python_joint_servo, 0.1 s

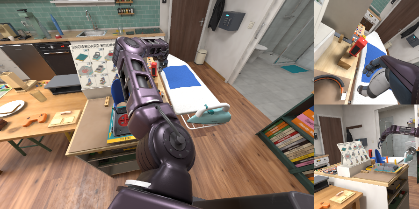R joints 115 49 93 66 -97 -48 -31, 181 -750 240, 2 8 -100, 2 -100 -8, 30, tips 12 18 104, 20 61 105, 6 61 105, -8 34 55, -18 32 50. Torso joints 747. Base. Head -78 46. Camera 64 -86 609, 14 -68 -72, -98 -20 0
arm.servo_j([2.009, 0.851, 1.624, 1.152, -1.695, -0.840, -0.536])
arm.gripper.move(0.030)
arm.move_thumb(0.012, 0.018, 0.104)
arm.move_index(0.020, 0.061, 0.105)
arm.move_middle(0.006, 0.061, 0.105)
arm.move_ring(-0.008, 0.034, 0.055)
arm.move_little(-0.018, 0.032, 0.050)
torso.move(0.747)
base.move(0.000, 0.000, 0.000)
head.move(-1.365, 0.804)

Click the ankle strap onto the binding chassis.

arm.servo_j([2.008, 0.850, 1.624, 1.151, -1.695, -0.840, -0.535])
arm.move_middle(0.005, 0.061, 0.105)
arm.move_little(-0.018, 0.033, 0.050)
base.move(-0.019, -0.014, 0.021)
